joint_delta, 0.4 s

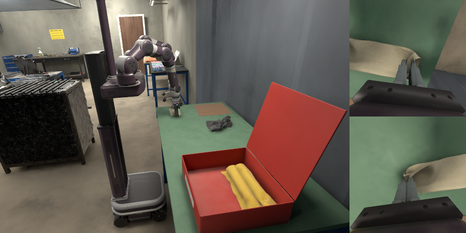R joints -38 58 40 68 3 14 36, 369 54 15, 0 1 -100, 2 100 1, 5. L joints 9 48 51 78 15 3 -25, 372 238 15, -1 -2 -100, 1 100 -2, 12. Torso joints 887. Base. Camera 182 -1377 631, 11 91 -40, 99 -14 -4

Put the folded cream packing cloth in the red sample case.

R499482504514500501500498 L499485493523494501507495 B500500500
